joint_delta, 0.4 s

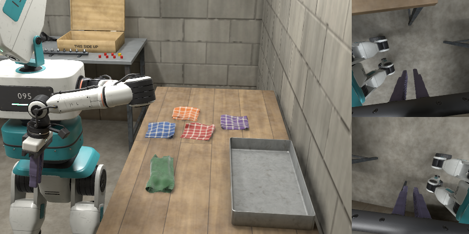R joints 102 42 -91 130 98 -80 -2, 339 -91 137, 7 18 -98, -100 0 -7, 18. L joints 114 39 -103 129 102 -70 -4, 339 84 137, 6 -17 -98, 100 0 7, 18. Torso joints 334. Base. Camera 1442 628 876, -91 -8 -41, -8 100 0

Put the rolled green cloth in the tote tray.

R500499500499499500500500 L500500500500499500499500 B505500508
